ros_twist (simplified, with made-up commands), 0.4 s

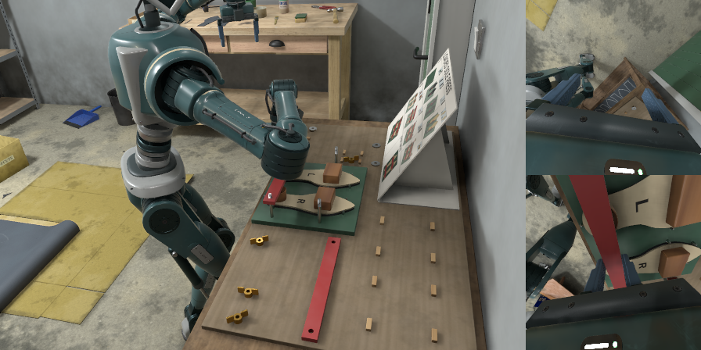R 269 -253 89, -11 -15 -98, 80 -59 0, 29. L 347 322 286, -1 1 -100, 99 -12 -1, 110. Base. Camera -94 -1243 730, 25 81 -53, 94 -34 -8

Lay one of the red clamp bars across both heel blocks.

right_twist: {linear: {x: -0.001, y: 0.000, z: -0.025}, angular: {x: 0.00, y: 0.00, z: 0.00}}
right_gripper: {position: 0.018}
left_twist: {linear: {x: 0.000, y: 0.000, z: 0.000}, angular: {x: 0.00, y: 0.00, z: 0.00}}
left_gripper: {position: 0.110}
cmd_vel: {linear: {x: 0.000, y: 0.000}, angular: {z: 0.000}}
